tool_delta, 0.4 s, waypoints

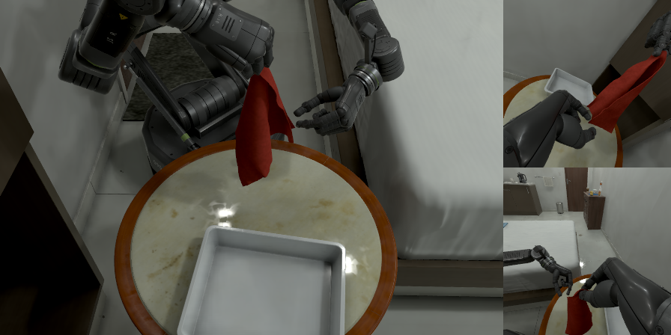R 14 382 580, 25 84 48, 89 0 -45, 0, tips 15 40 126, 16 53 126, 6 45 63, -10 43 56, -22 42 51. L 104 569 650, -93 37 -4, -7 -5 100, 6, tips 15 -31 124, 16 -62 126, 6 -43 74, -10 -40 66, -21 -39 59. Camera 1274, 0 74 67, 100 0 0

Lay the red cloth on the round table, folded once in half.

R500500500t502519493i504483493m500500500r500500500l501499500 L506495532500500500501t499501501i500499500m500499500r500500500l500500500
